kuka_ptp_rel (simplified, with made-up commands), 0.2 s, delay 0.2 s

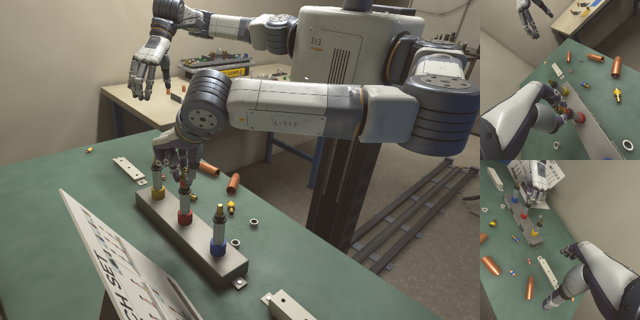R joints 71 82 -59 124 87 -65 12, 465 -302 231, 0 0 -100, 86 50 0, 96, tips 15 -12 123, 21 106 124, 4 106 125, -13 107 122, -28 104 102. L joints 88 25 -92 77 117 -61 -51, 579 13 151, 0 0 -100, 8 100 0, 9, tips 17 -36 123, 25 -61 126, 5 -58 124, -10 -43 56, -22 -42 51. Torso joints 692. Base. Camera 879 488 502, -60 -64 -48, -75 66 7

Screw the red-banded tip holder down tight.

L: GRIP(18.2)
L: SET_thumb({thumb_x 0.4, thumb_y 6.6, thumb_z 0.5})
L: SET_index({index_x 0.3, index_y -6.9, index_z -0.1})
L: SET_middle({middle_x -0.2, middle_y -6.1, middle_z 0.4})
